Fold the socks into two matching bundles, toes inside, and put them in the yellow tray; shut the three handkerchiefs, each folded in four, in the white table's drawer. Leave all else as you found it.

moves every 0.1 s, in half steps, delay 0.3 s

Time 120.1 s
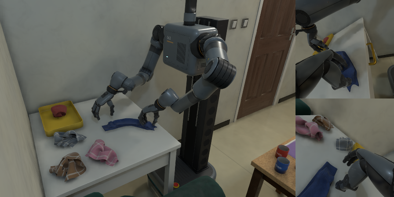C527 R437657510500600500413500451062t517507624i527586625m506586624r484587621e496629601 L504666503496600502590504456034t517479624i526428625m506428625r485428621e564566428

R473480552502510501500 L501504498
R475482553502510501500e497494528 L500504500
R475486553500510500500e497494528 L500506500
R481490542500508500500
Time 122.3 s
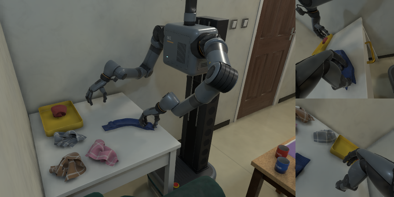C527 R425649532500600500407500463062t517507624i527586625m506586624r484587621e496628612 L504670502495600502589506455034t517479623i526428625m506428625r485428621e565569429

L497506501502500504500
Li499506500m500505500r500505500
L497506501502500504500t501496500i499506500m500505500r500505500
L494504501503500507500t501496500i499506500m500505500r500505500
L494506501503500507500t501496500i499507500m500505500r500505500
L494506501504500505500t500496500i499507499m500505500r500505500
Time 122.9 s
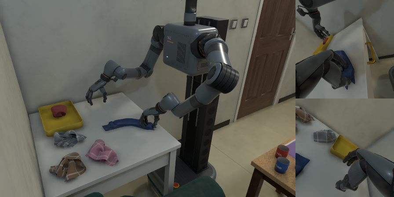C527 R425649532500600500407500463062t517507624i527586625m506586624r484587621e496628612 L504670503493600503589508455026t516476623i525433625m506433625r486433621e566570429

L494506501504498505500t500495500i499507499m500505500r500505500
L494506501503498507500i499506500m500505500r500505500
L494504501503500507500t501495500i500505500m500505500r500505500
Lt501495500i500505500m500505500r500505500
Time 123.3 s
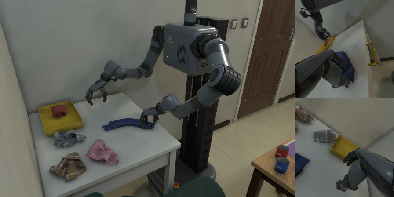C527 R425649532500600500407500463062t517507624i527586625m506586624r484587621e496628612 L503670503489599506589512455016t516473624i525441625m506439625r486439621e568572429

L497506501501500506500t501495500i499506499m500505500r500505500
L497506501t500495500i499506499m500506500r500505500
Lt500495500m500506500r500505500
L497506501502500501500t500494500m500506500r500506500
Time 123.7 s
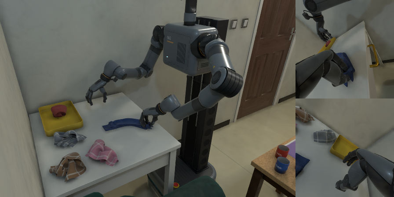C527 R425649532500600500407500463062t517507624i527586625m506586624r484587621e496628612 L502670504485599507588517455004t516467624i524447625m506446625r487445621e571575429

Lt501491498i500506498m500503498
L498506499t503476491i499514494m500508495
Lt505463482i498522489m500512493
Lt506460479i498525487m500513493
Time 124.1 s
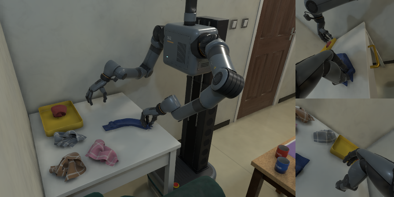C527 R425649532500600500407500463062t517507624i527586625m506586624r484587621e496628612 L502669504484598508588518456000t516466625i524449625m506450626r487452621e572576429

hold
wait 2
L494494501499496497500
L490486501500492493500
L483476504500490488500
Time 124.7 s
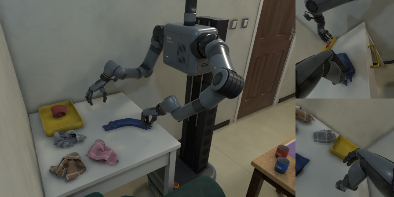C527 R425649532500600500407500463062t517507624i527586625m506586624r484587621e496628612 L502670504484598508588518456000t516463624i524449625m506450625r487453621e572576429

L476468504498486485500
L472468507498484485500
L471470508498484485500
L467474508496484483500
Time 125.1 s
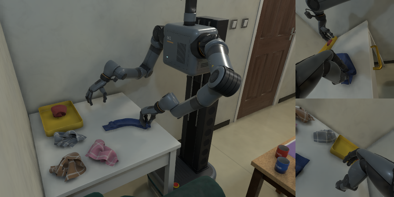C527 R425649532500600500407500463062t517507624i527586625m506586624r484587621e496628612 L499666504490599507591512461000t515463624i524450625m506450625r487453621e564570429

L464476509496484483500e431458516
L463480507498484485500
L461482509498484485500
L460488508498484485500
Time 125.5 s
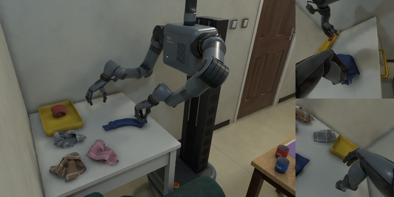C527 R425649532500600500407500463062t517507624i527586625m506586624r484587621e496628612 L493661505500600505596501471000t515463624i524450625m506450625r487453621e555565430

L457494509496482483500
L457500509497482482500
L457504509498484485500
L460508508498484485500e449486537
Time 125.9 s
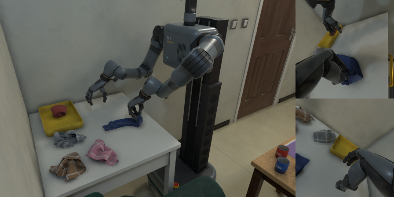C527 R425649532500600500407500463062t517507624i527586625m506586624r484587621e496628612 L484657507514599503598487485000t515463623i524450625m506449625r487453621e538556437

L463510507498484485500e449484541
L464512509498484485500e454492540
L467516508496482483500
L471522506496482483500
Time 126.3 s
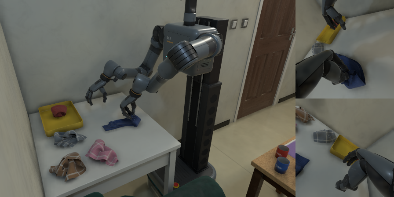C527 R425649532500600500407500463062t517507624i527586625m506586624r484587621e496628612 L476658509525597504597475496000t515463623i524450625m506449625r487453621e530553443

L474526505498484485500
L480524502498488487500
L487516502499490490500
L494508501
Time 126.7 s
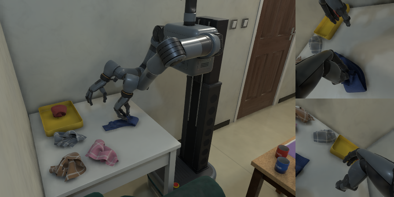C527 R425649532500600500407500463062t517507624i527586625m506586624r484587621e496628612 L469662511536593506593463509000t515463623i524450625m506449625r487453621e520553452

hold
hold
L497500498t507463481i498524488
L494500499t505472487i499515492m500507495r500495500
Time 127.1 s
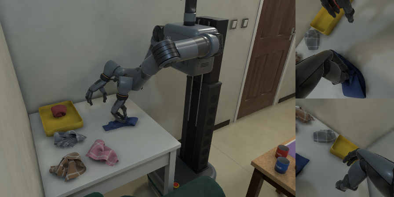C527 R425649532500600500407500463062t517507624i527586625m506586624r484587621e496628612 L467666511543590508588456516000t515463623i524450625m506449625r487453621e516556456

L493498500t503492497i500498499m500494499r499486501
L494498499t502507500i501486500m500489499r499484500
L494498499t502510500i501487499m500486499r499490500
L494498499t502513501i501485499m500488499r499493499
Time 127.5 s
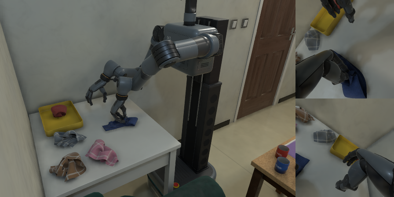C527 R425649532500600500407500463062t517507624i527586625m506586624r484587621e496628612 L466666511543590508589456516000t515462623i524448625m506447625r487448621e516556456

L494498499t500507500i501493500m500494500
L494498499t500502500i500498500
L496498500i500501501m500501501
Lt500499500
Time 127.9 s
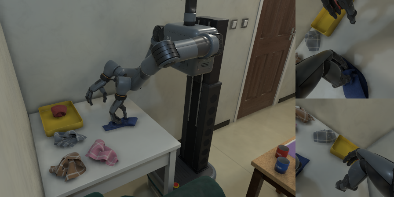C527 R425649532500600500407500463062t517507624i527586625m506586624r484587621e496628612 L464666510543590508589457516021t517472623i525434624m506434624r486437621e516556457

Li500501500
Li500501500
hold
Le510524487
Le524556472
L501502498e533572469
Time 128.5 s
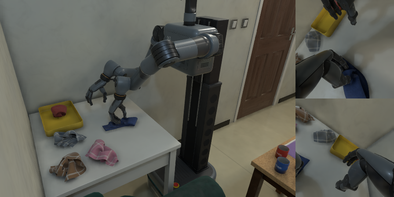C527 R425649532500600500407500463062t517507624i527586625m506586624r484587621e496628612 L463665510543590508589457516021t517472623i525435625m506434625r486435621e516556457

Le534574476
Le534574483
Le534576490
Le535574496
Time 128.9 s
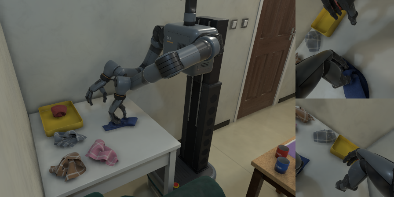C527 R425649532500600500407500463062t517507624i527586625m506586624r484587621e496628612 L463665510543590508589457516021t517472623i525435625m506434625r486435621e522570451

Le532574505
Le533574511
L498496499e523550509
L494488499e506516506
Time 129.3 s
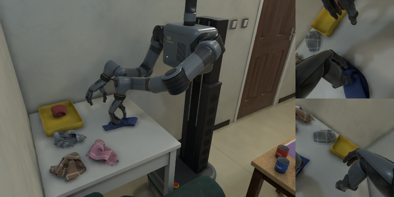C527 R425649532500600500407500463062t517507624i527586625m506586624r484587621e496628612 L463665511543590508589457516021t517472623i525435625m506434625r486435621e529586450

L487474499
L487466499e496494500
L495466497499506509500e514508492
L506470494499514521500e533512480
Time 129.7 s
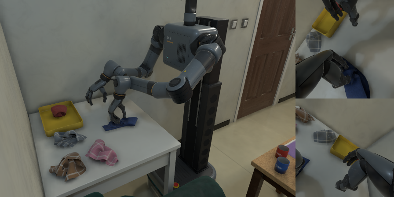C527 R425649532500600500407500463062t517507624i527586625m506586624r484587621e496628612 L462663510542590508589457516021t517472623i525435625m506434625r486435621e532593452

L517474492498520527500
L526478488498520527500
L533482488498520527500
L541488487499518525500
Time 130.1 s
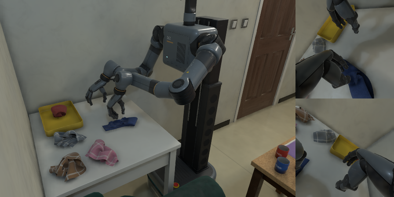C527 R425649532500600500407500463062t517507624i527586625m506586624r484587621e496628612 L461656509533594505594466510021t517472623i525435625m506434625r486435621e535593450

L538494488500514519500
L530496490499510513500
L518500494499506506500
L507502500
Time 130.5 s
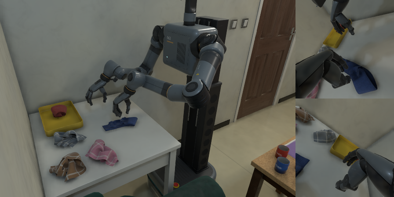C527 R425649532500600500407500463062t517507624i527586625m506586624r484587621e496628612 L469653506513599500599487496021t517472623i525435625m506434625r486435621e551593440

L500500500500500500500
hold
L500500500t500502501i500498500m500499500r500498500
L509502505501502503500t500507501i501493500m500493500r499492500
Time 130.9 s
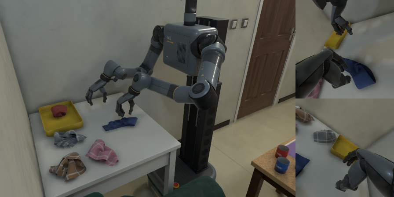C527 R425649532500600500407500463062t517507624i527586625m506586624r484587621e496628612 L471652505510600499599490493021t517472623i525435625m506434625r486435621e554592439

L517502510501504506500t500509500i501491500m500491500r499491500
L530506516503508511500
L540512522503512518500
L543520522504514521500
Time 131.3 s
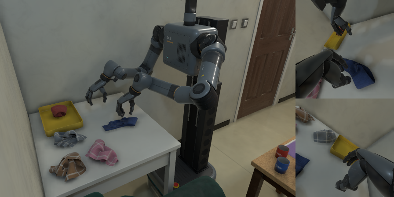C527 R425649532500600500407500463062t517507624i527586625m506586624r484587621e496628612 L472653506508600499599492492028t517476624i526431625m506431625r485430621e555593439

L540528520504516524500
L527536514504514521500e551518505
L514544508503510514500
L504542500
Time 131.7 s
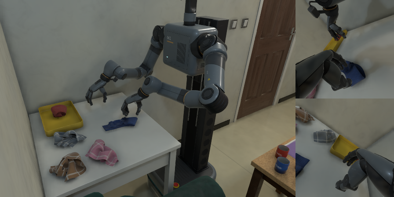C527 R425649532500600500407500463062t517507624i527586625m506586624r484587621e496628612 L480656510494600502598506483039t517481623i526425625m506425625r485425621e564596438

L503534499
L500520500500500500500
hold
hold
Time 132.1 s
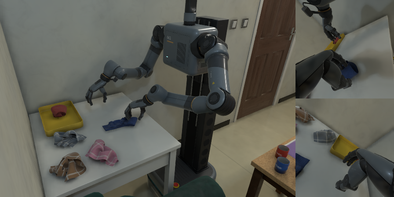C527 R425649532500600500407500463062t517507624i527586625m506586624r484587621e496628612 L483664512486599504596515477039t517481623i526425625m506425625r485425621e573601440

L500500500
hold
L500508500
L500518500
L500518500
L500510500
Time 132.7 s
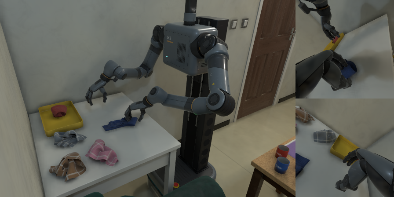C527 R425649532500600500407500463062t517507624i527586625m506586624r484587621e496628612 L483666512486599504596515477039t517481623i526425625m506425625r485425621e573602441

L500506500
L500504500
L500504500
L500504500
